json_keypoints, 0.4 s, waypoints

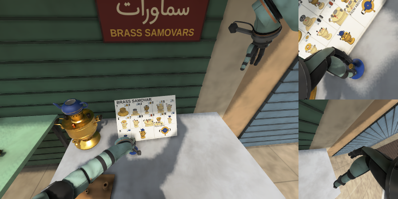R 520 -441 576, 0 0 -100, 50 -87 0, 81, tips 13 -10 103, 18 89 104, 3 90 105. L 551 46 32, 0 -1 -100, -98 19 0, 24, tips 13 -20 104, 20 -56 105, 5 -57 105. Base. Camera 111 -11 744, 80 -9 -60, -10 -99 0
{"right": {"points": [519.5, -440.3, 696.2, 494.8, -397.1, 576.0, 545.0, -484.2, 576.5], "thumb": [12.6, -10.4, 103.3], "index": [17.8, 89.0, 104.3], "middle": [3.4, 89.6, 105.3]}, "left": {"points": [550.7, 46.8, 152.1, 529.6, 50.0, 32.0, 572.4, 41.8, 32.2], "thumb": [12.9, -20.2, 104.5], "index": [19.9, -55.5, 105.3], "middle": [5.2, -57.1, 104.9]}, "base": [0.0, 0.0, 0.000]}

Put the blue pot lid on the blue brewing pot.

{"right": {"points": [519.5, -440.2, 696.2, 494.8, -397.2, 575.9, 545.0, -484.3, 576.5], "thumb": [12.6, -10.3, 103.3]}, "left": {"points": [550.8, 46.7, 152.2, 535.9, 48.8, 32.2, 566.4, 42.9, 32.3], "thumb": [13.0, -26.4, 104.5], "index": [20.0, -47.7, 105.4], "middle": [5.2, -50.8, 104.9]}, "base": [-0.1, -0.1, 0.000]}
